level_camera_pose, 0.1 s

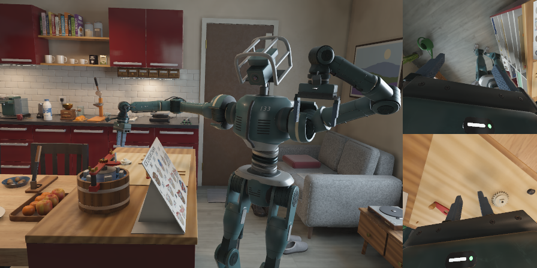R -442 394 1607, -10 99 -10, -70 0 71, 36. L 378 139 967, 0 100 0, -78 0 62, 110. Base. Camera 564, 1 20 98, 100 -3 0
R389599652490599490430500571036 L595535492500600500422500562110 B500500500

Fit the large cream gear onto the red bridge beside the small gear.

R388603665490599491431499572036
